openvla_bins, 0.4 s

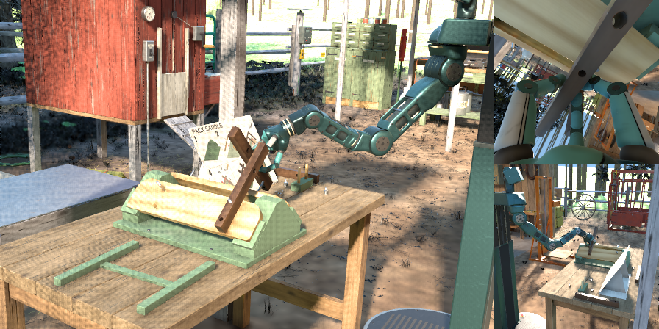R 36 4 1818, -50 75 -43, 80 21 -56, 20, tips 0 -28 153, 12 7 149, -12 7 149. Base. Camera 641, 4 -97 -25

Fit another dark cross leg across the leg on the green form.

142 135 115 131 128 127 9 128 128 128 129 128 128 128 128 128 128 128 128
